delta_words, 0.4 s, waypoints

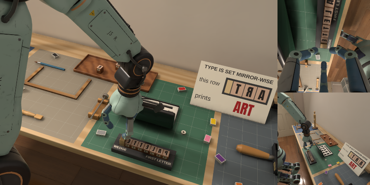R -5 607 553, -8 100 2, -66 -4 -75, 43, tips 0 -26 147, 23 13 147, -31 18 147. Base. Camera 694, 5 64 76, 100 -7 0

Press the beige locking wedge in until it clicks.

R left 1 down 7 away 1 cw 2 tipleft 1 open 1t500500500i501500500m500500500 B500500500
